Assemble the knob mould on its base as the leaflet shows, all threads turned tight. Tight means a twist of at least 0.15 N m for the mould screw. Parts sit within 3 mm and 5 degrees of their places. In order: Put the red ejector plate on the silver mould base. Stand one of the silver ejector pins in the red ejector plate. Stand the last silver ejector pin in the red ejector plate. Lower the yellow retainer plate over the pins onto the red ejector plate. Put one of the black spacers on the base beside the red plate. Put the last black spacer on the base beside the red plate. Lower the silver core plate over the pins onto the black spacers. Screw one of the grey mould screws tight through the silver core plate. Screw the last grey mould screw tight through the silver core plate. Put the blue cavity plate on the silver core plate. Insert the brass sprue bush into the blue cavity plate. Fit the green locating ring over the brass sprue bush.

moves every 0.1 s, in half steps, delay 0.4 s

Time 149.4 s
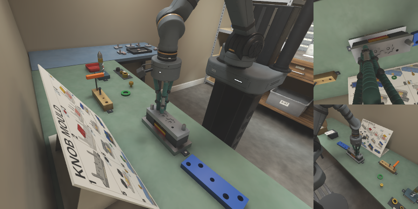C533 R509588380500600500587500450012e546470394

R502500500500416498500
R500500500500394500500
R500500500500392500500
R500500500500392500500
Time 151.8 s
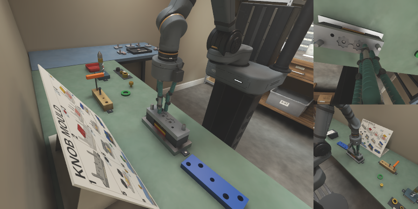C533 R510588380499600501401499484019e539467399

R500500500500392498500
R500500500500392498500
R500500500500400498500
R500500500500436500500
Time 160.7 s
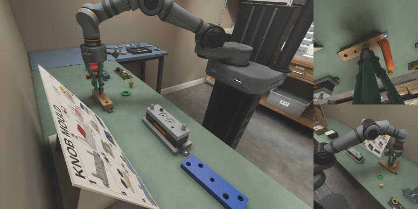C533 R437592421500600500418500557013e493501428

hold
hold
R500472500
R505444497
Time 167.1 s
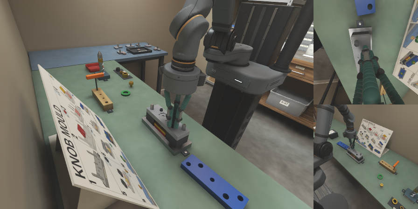C533 R519586356500600501473501404011e542470389

R500500500
hold
hold
hold
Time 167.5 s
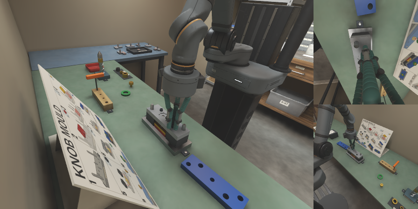C533 R519588356500600500473500404011e541471388

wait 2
R500500500500544500500
R500500500500590500500
R500500500500608500500
R500500498502610500500
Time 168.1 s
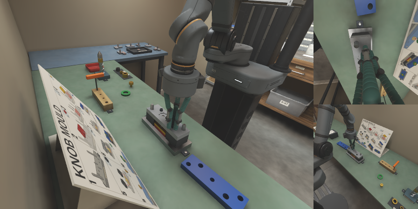C533 R519588356500600501473501404011e541471388

R500500498502610500500
R500500498502610500500
R500500500500610500500
R500500500501610502500
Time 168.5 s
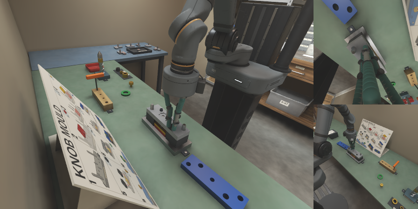C533 R519588356501600500422501437011e542470388

R500500500501610502500
R502500499502610500500
R502500499500608500500
R502502499502608500500
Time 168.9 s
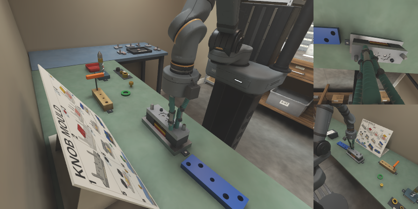C533 R519588356501600500401501514011e543470386

R502502499502610500500
R502502500502606500500
R502502500500580500500
R502502499502554500500
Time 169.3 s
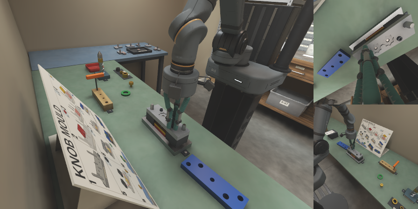C533 R519588356500600500441500581011e545470385

R502502499502540500500
R502502499502536499500
R502502499502536499500
R502502500502536500500
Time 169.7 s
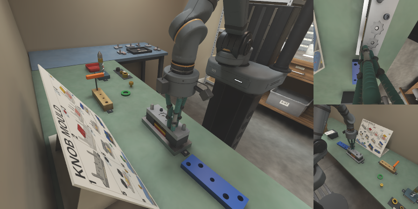C533 R519588356500600500504500600011e546470384

R502502499502536500500
R502502499502536499500
R502502499502536499500
R502502499502536500500
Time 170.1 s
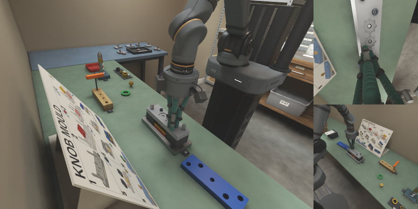C533 R519588356501600500531500595011e547471383

R502502499502536500500
R502502499502542499500
R502502499500566498500
R502502499502594500500
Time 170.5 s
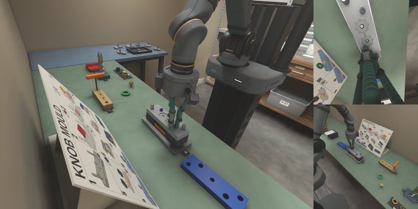C533 R519588356501600500555500583011e547471383

R502502499502606500500
R502502499502610499500
R502502499502610499500
R502504499500604498510
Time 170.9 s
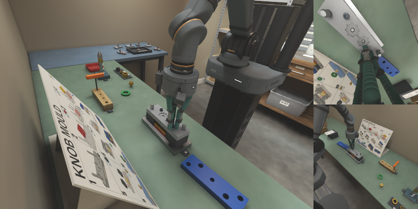C533 R519588356501600500584500554011e548471382

R502504499500566500509
R502504499500526498500
hold
R497506503500500498500
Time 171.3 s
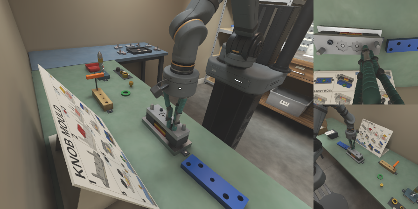C533 R519588356501600500597500477011e550472381

hold
R500504502500492498500
R501504502500454498500
R500504502500414500500
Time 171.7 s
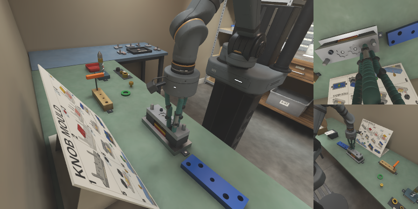C533 R519588356501600500590499457020e551472381

R499504498498394500500
R499504496499390498500
R502504500500388498500
R503504505500388498500
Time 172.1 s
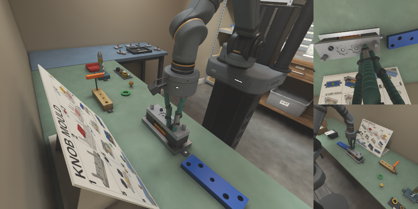C533 R519588356501600501597500478020e550472381

R503504505500390498500
R500504502500390498500
R502502500500390498500
R504502499499390498500
